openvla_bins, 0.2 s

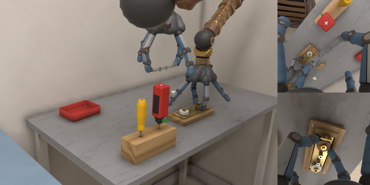R 265 49 1325, -2 95 32, 23 32 -92, 38, tips 0 -29 179, 142 0 161, 0 29 179, -142 0 161. L 85 -97 1029, -2 95 32, -73 21 -65, 122, tips 0 71 179, 116 0 177, 0 -70 178, -116 0 177. Base. Camera 519, 2 -95 -32

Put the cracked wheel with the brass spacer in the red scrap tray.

128 128 128 128 128 128 28 128 129 128 128 128 128 128 127 128 128 128 128 128 128 128 128 128 128 140 128 128 128 128 128 128 128 128 128 128 128 128 128 128 128
